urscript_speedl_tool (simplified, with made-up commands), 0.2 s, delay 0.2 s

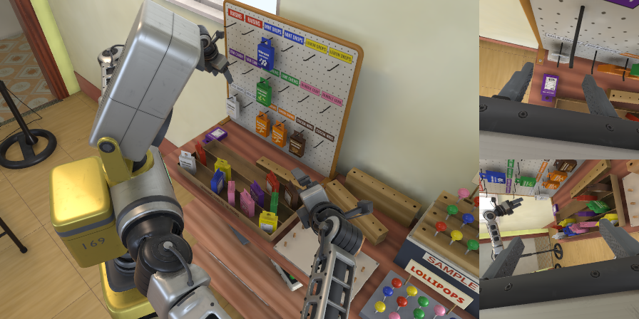R 149 647 540, -11 47 88, 44 81 -38, 110. L -75 727 1191, 30 90 31, 72 0 -70, 72. Base. Camera 1002, -1 70 71, 100 1 0

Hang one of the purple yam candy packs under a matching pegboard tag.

right: speedl(in_tool([0.000, 0.000, 0.000, 0.00, 0.00, 0.00]), a=5)
right: rq_move(0)
left: speedl(in_tool([-0.220, -0.053, 0.170, -0.11, 0.63, 0.18]), a=5)
left: rq_move(78)
set_base([0.000, 0.000, 0.00])
